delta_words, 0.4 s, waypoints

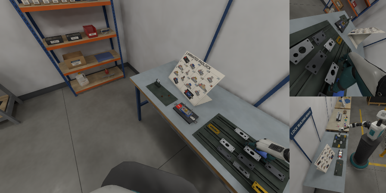R 614 652 189, 17 98 11, -55 0 84, 58, tips 15 -3 125, 15 97 125, 7 43 74, -10 40 66, -22 39 60. Base. Camera 691, 0 73 69, 100 0 0

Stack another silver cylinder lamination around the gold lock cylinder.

R right 3 down 22 tipaway 0 close 1t500500500i500499500m500500500r500500500l500500500 B500500500
